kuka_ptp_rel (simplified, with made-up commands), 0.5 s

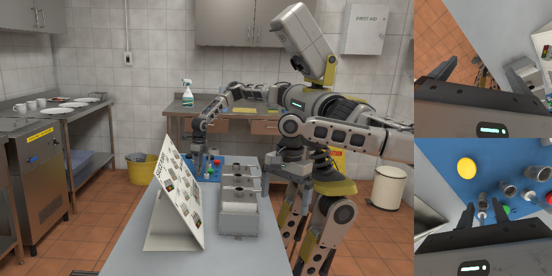R joints 90 55 -119 95 -93 61 69, 440 -312 60, 0 0 -100, -49 -87 0, 40. L joints 124 93 -118 126 -88 95 66, 310 380 233, 1 0 -100, 55 -84 0, 110. Torso joints 465. Base. Camera 629 1033 607, -16 -94 -29, -99 16 2

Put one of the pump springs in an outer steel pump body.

R: PTP_REL {A1 -0.81, A2 -0.01, A3 0.10, A4 -0.54, A5 0.04, A6 -0.91, A7 -0.50}
R: GRIP(19.3)
